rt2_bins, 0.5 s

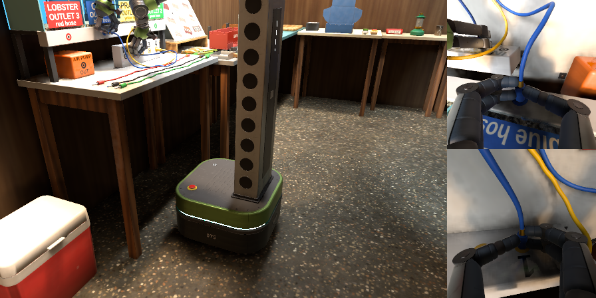R 507 -12 844, 24 15 -96, -10 99 13, 6, tips 0 -10 125, 12 12 131, -12 13 131. L 549 127 955, 18 -22 -96, 8 98 -21, 5, tips 0 10 124, 12 -11 131, -12 -13 131. Base. Camera -529 1355 1108, 35 -84 -42, -92 -39 1

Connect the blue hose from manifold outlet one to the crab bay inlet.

0 119 128 127 128 128 129 255 128 130 127 128 126 127 128 126 127 118 128 127 128 128 128 255 128 128 129 128 128 128 128 128 128 129 128 128
